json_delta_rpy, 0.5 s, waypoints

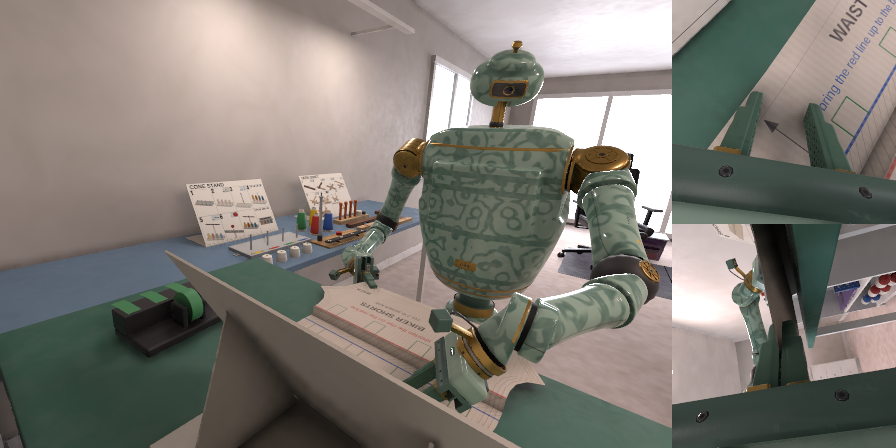R 366 -167 22, 63 78 0, 0 0 -100, 0. L 647 92 16, 29 -61 -74, -90 -43 0, 39. Base. Camera 1061 270 404, -75 -62 -25, -65 76 5

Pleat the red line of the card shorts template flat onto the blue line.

{"right": {"position": {"x": 22.0, "y": -0.3, "z": -1.1}, "rotation": {"roll": 0.3, "pitch": -0.6, "yaw": 0.0}}, "left": {"position": {"x": 0.0, "y": 0.5, "z": -3.2}, "rotation": {"roll": 0.3, "pitch": 0.3, "yaw": 0.2}}, "base": {"forward": 0.0, "left": 0.1, "turn_left": 0.0}}
